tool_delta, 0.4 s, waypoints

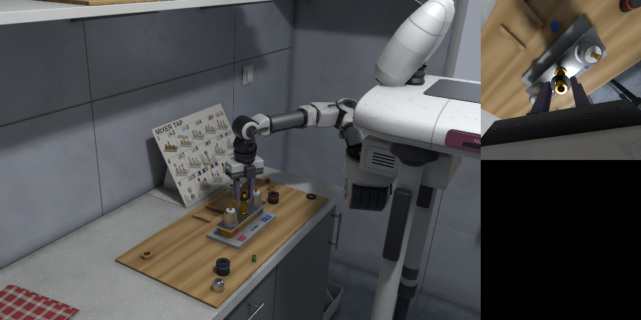R 28 672 1315, 0 100 0, 89 0 46, 36. Base. Camera 801, 1 39 92, 100 -3 0

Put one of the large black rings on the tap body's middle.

R500500526500500500464 B500500500
